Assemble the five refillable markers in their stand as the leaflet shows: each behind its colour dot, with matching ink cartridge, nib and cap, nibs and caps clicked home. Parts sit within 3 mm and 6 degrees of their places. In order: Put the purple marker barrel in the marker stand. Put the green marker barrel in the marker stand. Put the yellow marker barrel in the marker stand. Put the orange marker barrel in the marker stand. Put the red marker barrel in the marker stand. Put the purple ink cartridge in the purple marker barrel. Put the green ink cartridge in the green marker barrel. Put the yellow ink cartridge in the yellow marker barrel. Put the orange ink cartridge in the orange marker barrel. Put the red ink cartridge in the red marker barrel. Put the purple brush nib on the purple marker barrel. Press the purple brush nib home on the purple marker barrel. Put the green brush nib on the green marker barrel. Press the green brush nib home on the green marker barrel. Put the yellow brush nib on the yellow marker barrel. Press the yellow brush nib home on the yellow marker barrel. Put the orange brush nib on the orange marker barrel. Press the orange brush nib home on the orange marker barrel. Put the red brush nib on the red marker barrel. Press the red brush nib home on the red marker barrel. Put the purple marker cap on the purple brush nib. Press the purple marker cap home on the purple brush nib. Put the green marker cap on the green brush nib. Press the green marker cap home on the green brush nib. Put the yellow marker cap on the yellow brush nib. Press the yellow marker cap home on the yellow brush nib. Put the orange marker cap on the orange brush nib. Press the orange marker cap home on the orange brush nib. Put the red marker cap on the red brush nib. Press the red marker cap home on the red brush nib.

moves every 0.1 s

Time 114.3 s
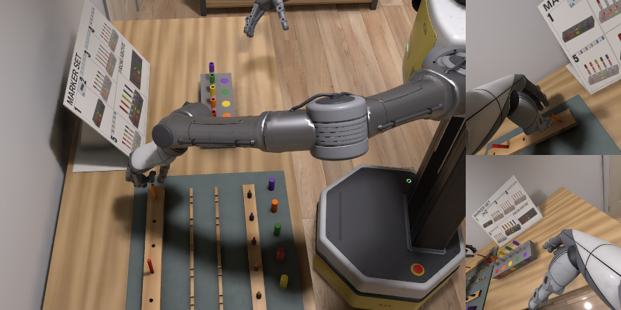C552 R524754568491543410411538527104t509490633i525612635m506613635r489613631e618717661 L450759430500600501599500515022t515469634i526430635m507430635r489457571e546672396

hold
hold
L501499501
L502499501
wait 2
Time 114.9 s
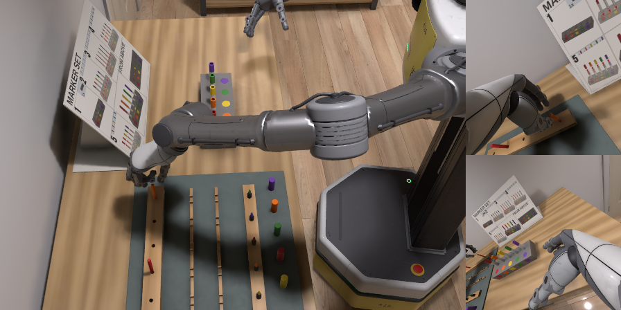C552 R523754568491543410411538527104t509490633i525612635m506613635r489613631e618717661 L451759430500600501599500515022t515469634i526430635m507430635r489457571e546671396

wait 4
L501505500499499500500
L501511500
L502515500
L502515500t500498500i500501500m500502500
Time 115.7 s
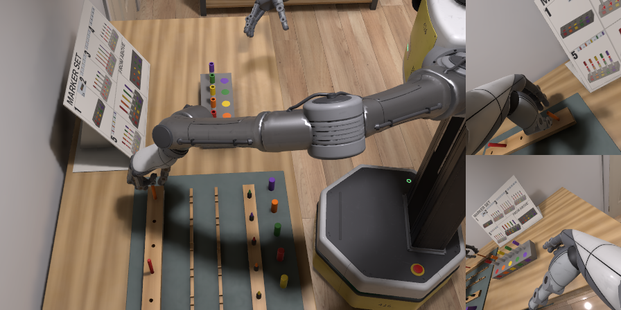C552 R523754568491543410411538527104t509490633i525612635m506613635r489613631e618717661 L451763430500600500599500516022t515469634i526430635m507430635r489457571e544673397

L501510500t501495500i500505500m500505500
L501505500m500505500
Lt501496500i500505500m500505500
Lt501496500i500505500m500505500
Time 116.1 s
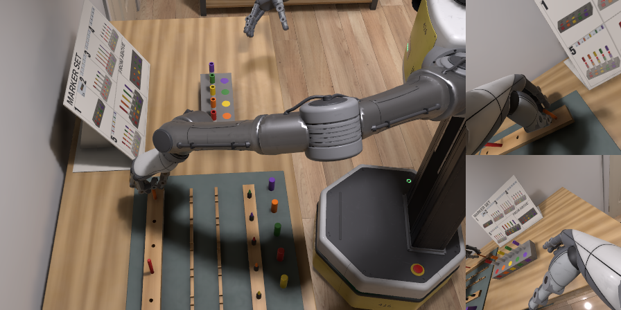C552 R523754568491543410411538527104t509490633i525612635m506613635r489613631e618717661 L451766430500600500599500516012t516464634i526435635m507435635r489457571e544674397

Lt501496500i500505500m500505500
Lt501496500i500505500m500506500
Lt501496500i500505500m500506500
Lt501496500i500505500m500505500
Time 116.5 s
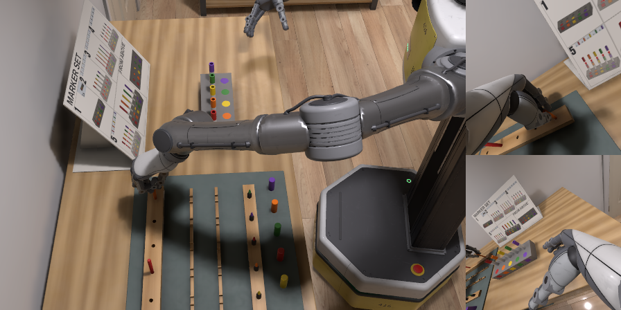C552 R523754568491543410411538527104t509490633i525612635m506613635r489613631e618717661 L451766430500600500599500516001t517459634i526441636m507442636r489457571e544674397

Lt500499499i500501499m500501499
Lt500497498i499502498m500501498r500500498
Li499501499r500500497
Lt500495499i499503499m500503499r500500497
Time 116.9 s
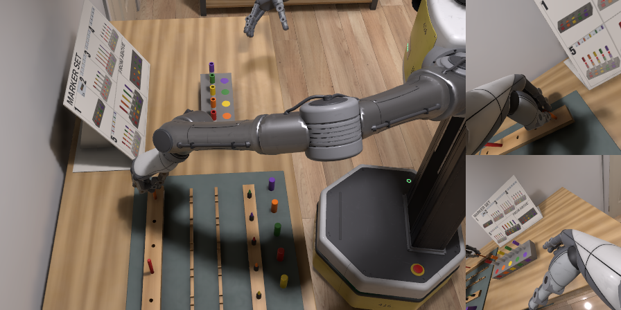C552 R523754568491543410411538527104t509490633i525612635m506613635r489613631e618717661 L451766430500600500599500516000t517458634i526442635m507443635r489457570e544674397

Lr500500497
L501493500r500499498
L501485500t500496499r500499498
L501475500t500496499
